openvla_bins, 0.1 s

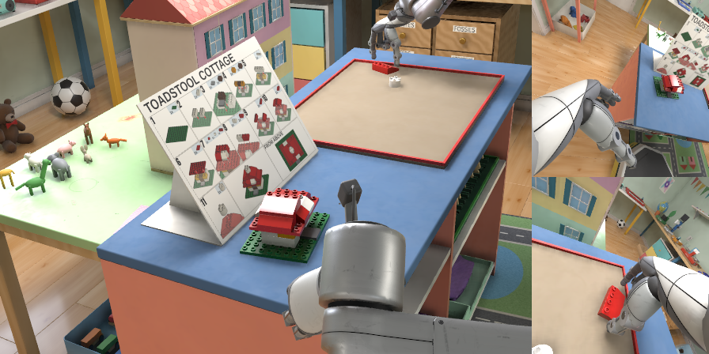R 345 -346 1997, 7 88 48, -55 -36 75, 51, tips 11 5 134, 16 97 135, 7 47 80, -11 43 71. L 105 144 854, 53 16 84, 81 -40 -43, 104, tips 9 10 133, 25 -112 135, 6 -113 135, -11 -113 131. Base. Camera 716, -7 -88 -48

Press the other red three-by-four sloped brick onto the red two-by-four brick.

128 131 130 128 128 128 116 128 128 128 128 128 128 128 128 128 128 128 128 128 128 128 128 128 128 255 128 128 128 128 128 128 128 128 128 128 128 128 128 128 128
